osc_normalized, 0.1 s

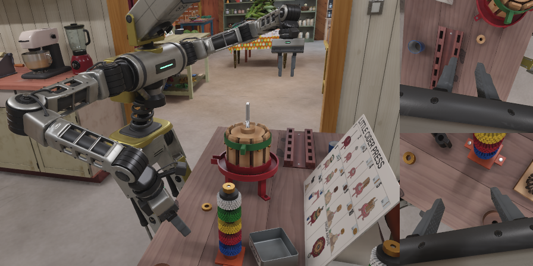R 412 -406 881, 25 37 -90, 83 -56 0, 78. L 482 225 1108, 6 -25 -97, -97 -25 0, 31. Base. Camera 802 -896 1394, -49 77 -41, 86 51 -6

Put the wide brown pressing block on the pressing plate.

[-0.004, -0.137, -0.078, -0.011, 0.016, -0.001, -0.41, 0.000, 0.000, 0.000, 0.000, 0.000, 0.000, 0.43, 0.000, 0.000, 0.000]
